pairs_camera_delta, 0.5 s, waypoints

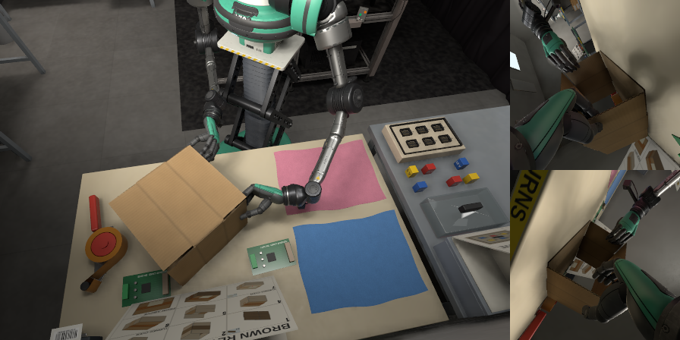R -204 -47 954, -71 67 -21, 70 62 -36, 57, tips 15 11 124, 21 83 125, 4 83 125, -13 84 121, -28 85 109. L -43 130 853, -74 64 -17, 65 65 -39, 0, tips 15 -36 124, 20 -48 125, 5 -49 124, -12 -49 122, -28 -50 109. Base. Camera 1711, 0 -51 -86

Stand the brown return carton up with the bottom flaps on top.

R: position x=-28 y=+18 z=-9 rotation rx=+0.1 ry=+0.0 rz=-0.1 thumb thumb_x=+0 thumb_y=+0 thumb_z=+0 index index_x=+0 index_y=+0 index_z=+0 middle middle_x=+0 middle_y=+0 middle_z=+0 ring ring_x=+0 ring_y=+1 ring_z=+0 little little_x=+0 little_y=+1 little_z=+0 | L: position x=+0 y=+1 z=+1 rotation rx=+0.4 ry=+0.0 rz=+0.1 thumb thumb_x=+5 thumb_y=-35 thumb_z=-18 index index_x=-2 index_y=+19 index_z=-10 middle middle_x=+0 middle_y=+7 middle_z=-4 ring ring_x=+1 ring_y=+8 ring_z=-4 little little_x=+1 little_y=+3 little_z=-1 | base forward=+0 left=+0 turn_left=+0.0
